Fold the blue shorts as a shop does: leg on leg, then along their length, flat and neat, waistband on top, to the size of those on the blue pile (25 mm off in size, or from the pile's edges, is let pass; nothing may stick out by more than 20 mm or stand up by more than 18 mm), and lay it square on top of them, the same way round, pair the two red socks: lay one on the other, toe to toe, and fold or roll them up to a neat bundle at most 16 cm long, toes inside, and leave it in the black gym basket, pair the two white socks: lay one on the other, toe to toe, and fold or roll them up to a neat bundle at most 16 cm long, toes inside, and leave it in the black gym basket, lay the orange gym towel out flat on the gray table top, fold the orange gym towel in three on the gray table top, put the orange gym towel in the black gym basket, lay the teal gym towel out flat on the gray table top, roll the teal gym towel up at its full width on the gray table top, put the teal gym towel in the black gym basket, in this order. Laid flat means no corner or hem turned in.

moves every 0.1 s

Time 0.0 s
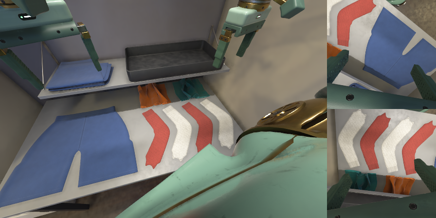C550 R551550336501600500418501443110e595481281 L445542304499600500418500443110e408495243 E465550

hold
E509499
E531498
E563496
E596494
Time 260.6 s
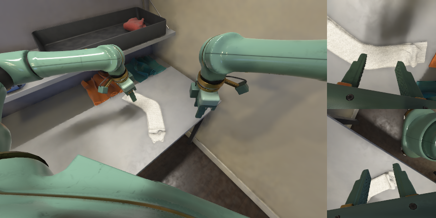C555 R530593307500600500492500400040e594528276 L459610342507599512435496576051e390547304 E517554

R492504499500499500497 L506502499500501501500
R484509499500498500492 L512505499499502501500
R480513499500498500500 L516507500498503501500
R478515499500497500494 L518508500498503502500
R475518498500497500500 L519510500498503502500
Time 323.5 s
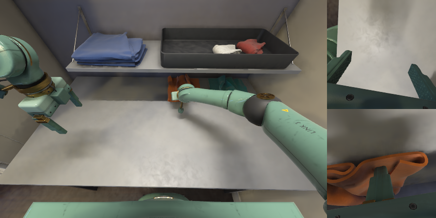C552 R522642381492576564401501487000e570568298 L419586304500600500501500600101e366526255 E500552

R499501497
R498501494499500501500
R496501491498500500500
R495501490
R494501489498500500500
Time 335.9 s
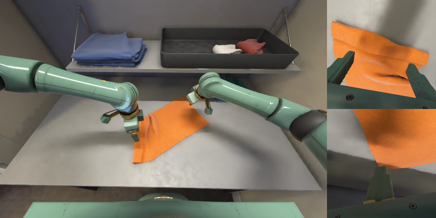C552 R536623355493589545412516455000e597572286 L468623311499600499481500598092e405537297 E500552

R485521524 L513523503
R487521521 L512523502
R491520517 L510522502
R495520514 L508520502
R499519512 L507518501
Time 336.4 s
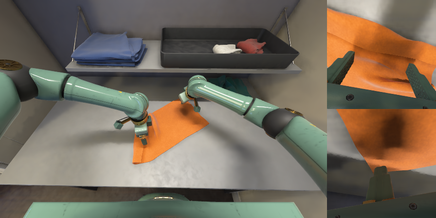C552 R530635366493589546412516455000e584576290 L475636313499600500481500598092e413546300 E500552

R501517510 L506515501
R501510505 L503508501
R501503501 L501502500
hold
L500499499500500500497
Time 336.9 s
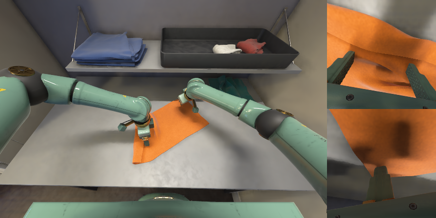C552 R530639369493589546412516455000e581577291 L476640313500600500481500598092e415549300 E500552

R500500499 L500500500
R500503499 L500503500
R500506500 L500505499
R500506500 L500506499
R500505500 L500506500
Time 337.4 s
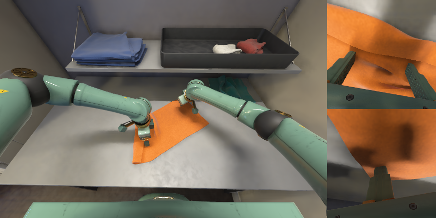C552 R530642369493588546412516455000e580578290 L476642313500600500481500598088e415550300 E500552

R500504499
R500503499 L500502499
hold
hold
L500501499
R501501500
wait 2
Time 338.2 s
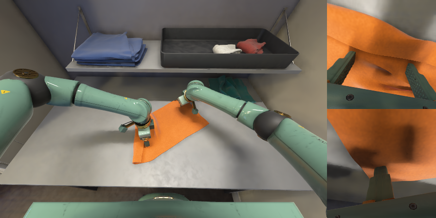C552 R530642369493588546412516455000e580579290 L476642313499600500480500598088e415551301 E500552

R502501498
R505501496499498499500
R508501493498497498500
R509501492498497497500
R510502491498497497500
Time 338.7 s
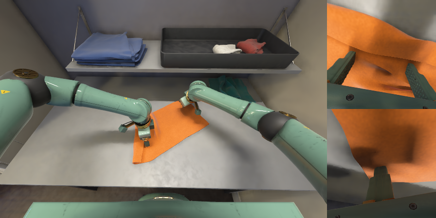C552 R534642366494589544414518451000e583578289 L476642313500600500480500598088e415551300 E500552

R512502490498497497500
R512501489497496496500
R513502488497495496500
R514502488497495496500
R514501487497496496500
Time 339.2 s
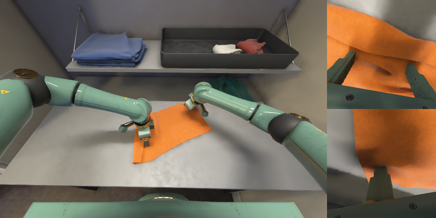C552 R540642360496592540420521444000e589577287 L476642313500600500480500598088e415551300 E500552

R514502486497495496500
R515502485497495496500
R515502485496495495500
R515502484496494495500
R514501483496494496500
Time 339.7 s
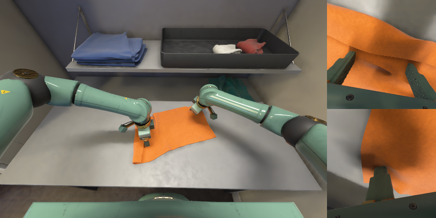C552 R547642352499594535428524435000e597576284 L476642313500600500480500598088e415551300 E500552

R515501483496495497500
R514502483496496498500
R514502483496496498500
R514501482495495498500
R513502482495495498500
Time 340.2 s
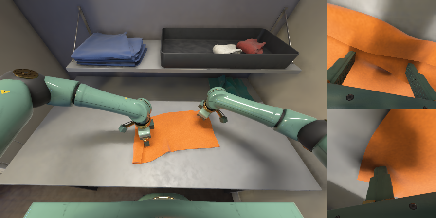C552 R555643343500596528435521427000e604574279 L476642313500600500480500598088e415551300 E500552

R513502483496496498500
R513501483496496498500
R512501482496496498500
R511502483496496499500
R511502484496496499500
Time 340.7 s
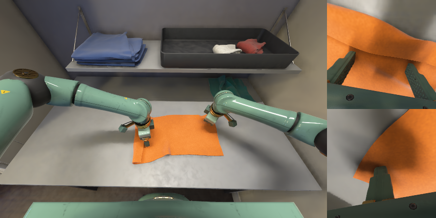C552 R561643334501598522441518421000e610572275 L476642313500600500480500598088e415551300 E500552

R511501485496496498500
R510501485496496498500
R508501486497497499500
R508501487497497499500
R508501488497497499500
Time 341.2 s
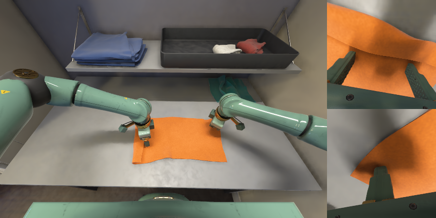C552 R565643327502599516447515417000e615570271 L476642313500600500480500598088e415551300 E500552

R507501489497497499500
R506501490498498499500
R505501493499499499500
hold
hold
hold
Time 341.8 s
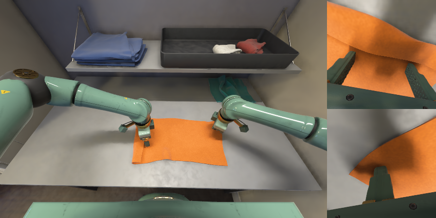C552 R567643324502599514449513415000e617569269 L477642313500600500481500598088e415551300 E500552

L495501499
L489500499
L485500499
L483500500500499500500
L484500499
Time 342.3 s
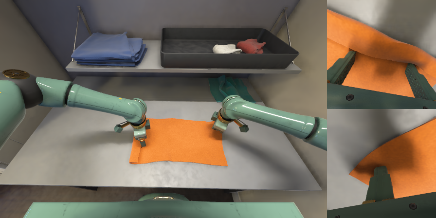C552 R567643324502599514449513415000e617569269 L471642313500600500480500598088e410550299 E500552

L485500499
L485500500
L485500500
L484500499
L484500499
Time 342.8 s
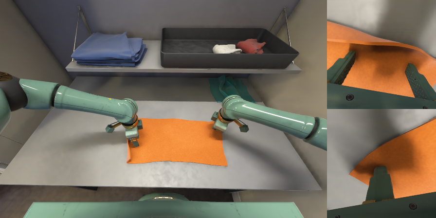C552 R567643324502599514449513415000e617569269 L463642313500600500480500598088e403549296 E500552

L485500499
L485500499
L485500500
L485500500
L485500499
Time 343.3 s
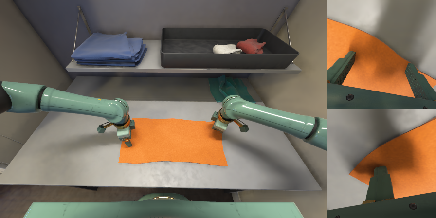C552 R567643324502599514449513415000e617569269 L454642313500600500480500598088e396549292 E500552

L485500499
L485500499
L485500500
L485500500
L485500499
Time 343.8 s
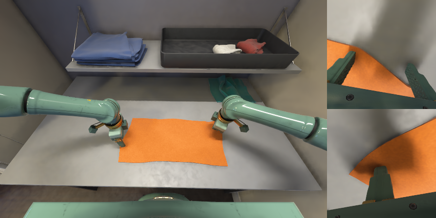C552 R567643324502599514449513415000e617569269 L446642312500600500480500598089e390548288 E500552

L489500499
L495500500
hold
hold
R501491499 L500492500
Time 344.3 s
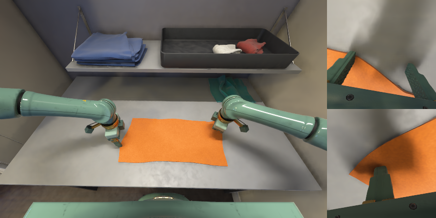C552 R567643324502599514449513415000e617569269 L443642312500600500480500598089e388548286 E500552

R501481499 L499483500
R500474500499500500500 L499477499
R500471499499500500510 L498474499500500500488
R503469497498500500509 L495472499500501500500
R506468494496499500509 L492471498500501500478
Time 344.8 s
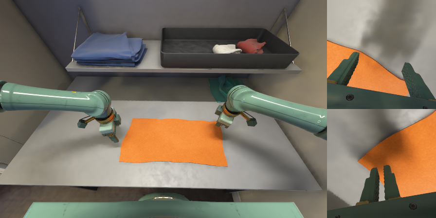C552 R568629323502599512449512415009e620563269 L442630312500600500481500598077e384541283 E500552

R511468490496499501500 L488471497500501500500
R515468487496500501506 L484471496500501500487
R520469484495500501500 L480472494500501501500
R523471481495500500506 L478474493500502501489
R524475480496500500500 L477477492
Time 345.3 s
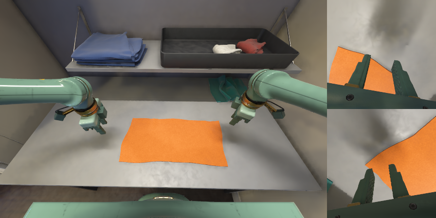C552 R577612315501600505449505414026e627552262 L432614309500600501483499599038e375533273 E500552

R524479481496500501504 L477480492499501500492
R522483482 L479484493
R518487485497500500500 L482488495
R512493491 L490494497
L496498499
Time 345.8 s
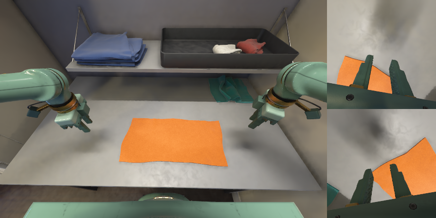C552 R587604307500600500449500414030e632546252 L422606306500600500484500599030e368532262 E500552

hold
L500500500
hold
R500499499
hold
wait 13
